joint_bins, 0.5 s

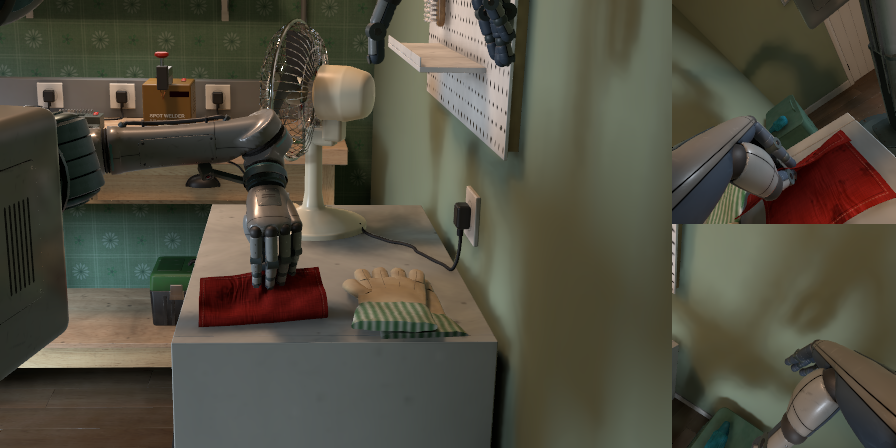R joints 146 -2 73 61 93 93 -161, 504 145 425, 0 0 -100, 97 25 0, 93, tips 15 -10 122, 21 103 119, 4 105 123, -13 105 119, -28 101 98. L joints 105 133 79 108 -19 -114 -51, 233 485 62, 4 -9 -99, -40 91 -10, 0, tips 15 -39 123, 23 -50 120, 4 -49 124, -12 -48 119, -27 -50 106. Torso joints 826. Camera 592 -723 501, -20 94 -27, 98 21 2

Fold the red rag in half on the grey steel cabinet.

128 128 128 128 128 128 128 255 128 128 128 128 128 128 128 128 128 128 128 128 128 128 128 137 116 101 75 179 108 99 0 128 128 128 128 128 128 128 128 128 128 128 128 128 128 128 128
